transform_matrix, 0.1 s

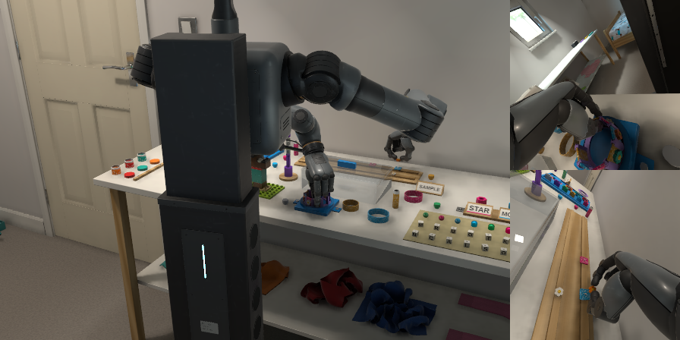R 597 -390 47, 1 1 -100, 61 79 1, 3, tips 17 31 108, 25 55 110, 6 45 63, -13 42 57. L 241 -187 38, -11 -8 -99, 83 55 -14, 0, tips 17 -36 123, 24 -56 125, 6 -45 63, -14 -43 56. Base. Camera -1179 -463 725, 88 29 -38, 30 -95 -3
right matrix: -0.792 0.610 0.005 0.597 0.610 0.792 0.005 -0.390 -0.001 0.007 -1.000 0.047; gripper: 0.003; thumb: 0.017 0.031 0.108; index: 0.025 0.055 0.110; middle: 0.006 0.045 0.063; ring: -0.013 0.042 0.057
left matrix: -0.553 0.825 -0.113 0.241 0.833 0.548 -0.075 -0.187 0.000 -0.136 -0.991 0.038; gripper: 0.000; thumb: 0.017 -0.036 0.123; index: 0.024 -0.056 0.125; middle: 0.006 -0.045 0.063; ring: -0.014 -0.043 0.056
base: 0.000 0.000 0.000

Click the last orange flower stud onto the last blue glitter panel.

right matrix: -0.792 0.610 0.005 0.597 0.610 0.792 0.005 -0.390 -0.001 0.007 -1.000 0.043; gripper: 0.000; thumb: 0.018 0.039 0.104; index: 0.024 0.048 0.105
left matrix: -0.554 0.825 -0.113 0.241 0.833 0.548 -0.075 -0.187 0.000 -0.135 -0.991 0.038; thumb: 0.020 -0.047 0.120; index: 0.023 -0.047 0.121; ring: -0.013 -0.043 0.056
